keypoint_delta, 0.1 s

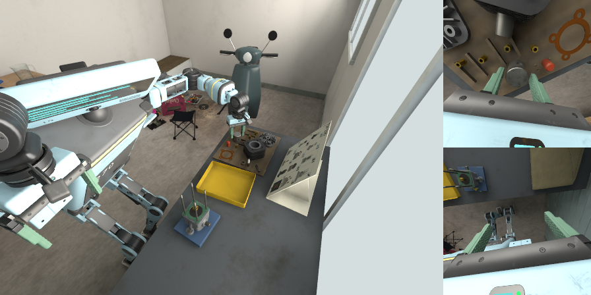R -291 358 204, 0 100 0, -33 0 -95, 110. L 88 689 865, 0 100 0, -94 0 -33, 53. Base. Camera 1484, 0 67 74, 100 0 0

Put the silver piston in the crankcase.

L499499501519500506483500493 B500500500
